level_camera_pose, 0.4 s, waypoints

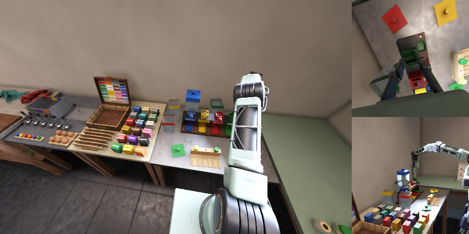R 448 625 620, 0 100 0, -15 0 -99, 39. Base. Camera 832, 0 74 68, 100 0 0
R612656405500600500485500401039 B500500500

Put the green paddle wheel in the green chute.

R612658405500600500485500401032
